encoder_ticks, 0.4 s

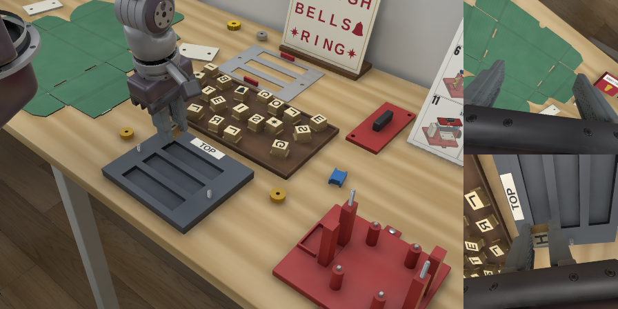R joints 14 37 47 104 5 -15 -85, 329 -262 866, 10 -5 -99, -91 41 -11, 23. L joints 1 28 19 98 0 35 -1, 459 198 1052, 0 0 -100, 0 100 0, 94. Torso joints 832. Base. Camera -277 -563 1396, 71 23 -66, 30 -95 -1
2210,2472,2586,3228,2102,1882,1085,23,2064,2365,2266,3164,2047,2445,2033,94,832,0,0,2048

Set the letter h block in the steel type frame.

2206,2490,2592,3212,2099,1868,1092,0,2064,2365,2266,3164,2047,2445,2033,94,832,0,0,2048
